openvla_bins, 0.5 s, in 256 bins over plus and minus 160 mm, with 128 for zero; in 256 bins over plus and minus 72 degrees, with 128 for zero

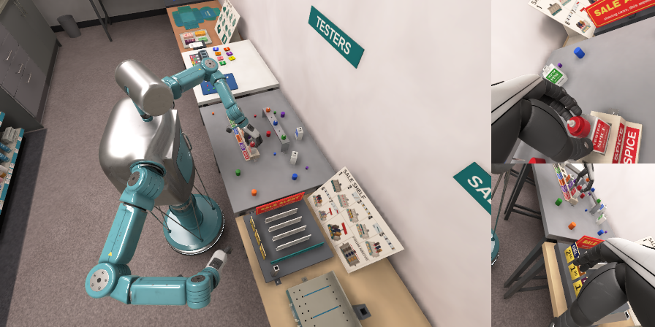R -98 386 861, 2 56 83, 42 -75 50, 96, tips 15 -12 123, 21 106 124, 4 106 125. L 38 -114 1308, 1 56 83, -94 -28 20, 35, tips 15 -22 124, 24 -72 125, 6 -72 125. Base. Camera 1114, -2 -56 -83

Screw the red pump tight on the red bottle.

128 128 128 128 128 128 255 128 128 128 128 128 128 128 128 128 128 127 127 126 73 46 92 128 128 128 128 128 128 128 128 128 128 128 128
